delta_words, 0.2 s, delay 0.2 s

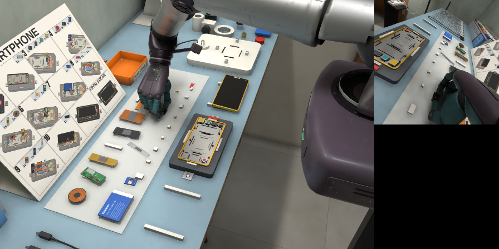R -64 677 810, 11 99 -5, -38 -1 -93, 6, tips 17 31 106, 18 62 107, 6 43 73, -10 41 65, -21 39 59. Camera 674, 0 66 75, 100 -1 0

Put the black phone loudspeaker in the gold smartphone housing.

R up 9 close 6t501503498i500497499m500500495r500500496l501501497
